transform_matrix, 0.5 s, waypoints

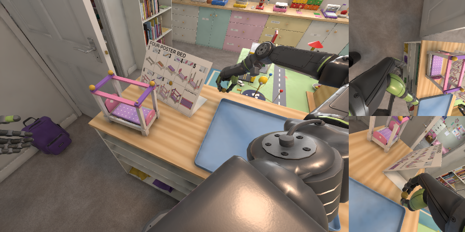R 378 -580 163, -1 -1 -100, 90 43 -1, 17, tips 15 30 125, 24 63 125, 7 62 125, -10 42 58, -22 41 53. L 522 147 288, -19 -90 -40, -38 -31 87, 96, tips 15 12 123, 21 -106 124, 4 -106 125, -13 -107 122, -28 -104 102. Base. Head -37 49. Camera 84 -49 612, 52 -39 -76, -61 -80 0
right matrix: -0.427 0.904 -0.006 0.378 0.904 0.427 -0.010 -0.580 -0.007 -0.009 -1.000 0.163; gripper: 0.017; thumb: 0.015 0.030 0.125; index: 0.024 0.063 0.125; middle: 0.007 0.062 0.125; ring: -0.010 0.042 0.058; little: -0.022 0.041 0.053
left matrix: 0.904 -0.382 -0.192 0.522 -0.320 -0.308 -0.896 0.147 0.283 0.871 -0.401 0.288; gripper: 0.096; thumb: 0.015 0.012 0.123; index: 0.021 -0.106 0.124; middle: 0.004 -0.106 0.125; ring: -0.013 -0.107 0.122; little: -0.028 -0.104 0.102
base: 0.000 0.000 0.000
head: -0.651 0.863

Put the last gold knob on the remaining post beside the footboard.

right matrix: -0.313 0.950 -0.008 0.428 0.950 0.313 -0.005 -0.407 -0.002 -0.009 -1.000 0.221; gripper: 0.003; thumb: 0.015 0.038 0.123; index: 0.023 0.059 0.124; middle: 0.006 0.058 0.124; ring: -0.010 0.041 0.058; little: -0.021 0.041 0.052
left matrix: 0.904 -0.382 -0.191 0.522 -0.320 -0.308 -0.896 0.147 0.283 0.871 -0.401 0.288
